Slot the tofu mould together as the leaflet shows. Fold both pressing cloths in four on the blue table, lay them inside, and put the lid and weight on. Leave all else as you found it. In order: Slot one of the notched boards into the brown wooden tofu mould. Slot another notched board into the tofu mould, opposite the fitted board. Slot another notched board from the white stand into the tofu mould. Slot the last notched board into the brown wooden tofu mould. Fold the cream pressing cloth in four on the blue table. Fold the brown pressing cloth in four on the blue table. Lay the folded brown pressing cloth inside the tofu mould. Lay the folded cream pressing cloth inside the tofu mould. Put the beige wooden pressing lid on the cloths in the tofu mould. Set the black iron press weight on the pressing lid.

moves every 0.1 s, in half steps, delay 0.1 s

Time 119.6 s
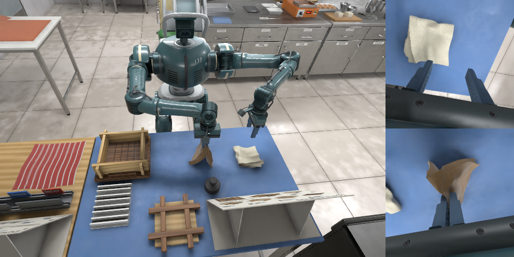C546 R523690407501600501400501491003e449639421 L577683424500600500490500600060e621623485

R512482502
hold
hold
hold
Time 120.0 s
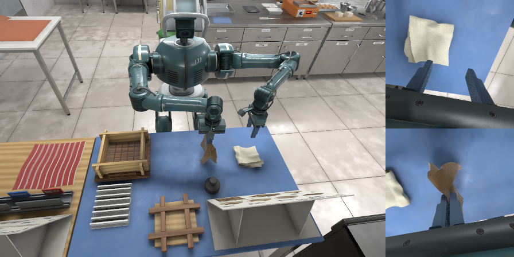C546 R526685408501600501400501491003e452636422 L577683424500600500490500600060e621623485

hold
hold
hold
hold
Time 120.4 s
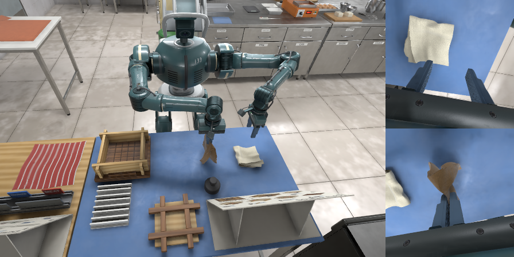C546 R526685408501600501400501491003e452636422 L577683424500600500490500600060e621623485

hold
hold
hold
hold
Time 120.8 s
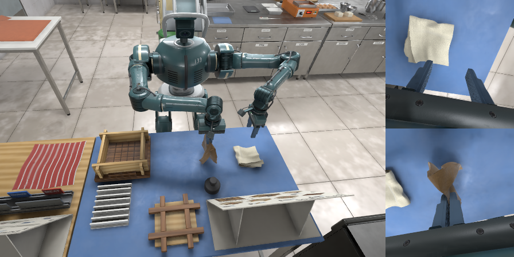C546 R526685408501600501400501491003e452636422 L577683424500600500490500600060e621623485

hold
hold
hold
hold
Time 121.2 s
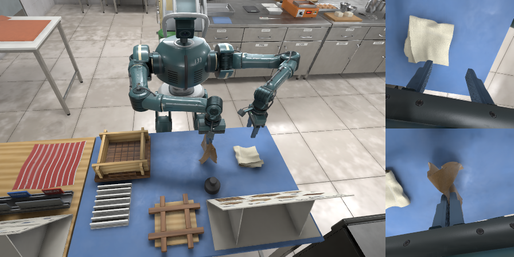C546 R526685408501600501400501491003e452636422 L577683424500600500490500600060e621623485

hold
hold
hold
hold
